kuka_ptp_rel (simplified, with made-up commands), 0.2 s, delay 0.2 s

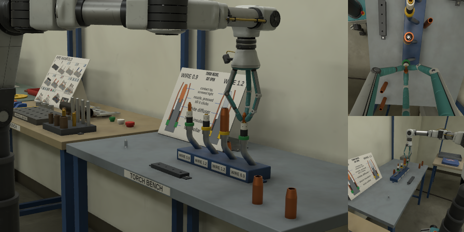R joints 89 71 -90 70 -90 88 -145, 540 -532 193, 0 0 -100, 81 -59 0, 9, tips 0 -11 200, 10 6 200, -10 5 200. Torso joints 432. Base. Camera -818 -1569 482, 70 69 -17, 70 -71 1

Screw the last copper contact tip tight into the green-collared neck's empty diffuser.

PTP_REL {A1 -0.02, A2 0.01, A3 0.00, A4 -0.04, A5 0.04, A6 0.00, A7 -0.19}
GRIP(0.0)
SET_thumb({thumb_x 0.0, thumb_y 10.8, thumb_z -5.2})
SET_index({index_x -14.2, index_y -8.5, index_z -6.9})
SET_middle({middle_x 14.5, middle_y -7.5, middle_z -7.4})
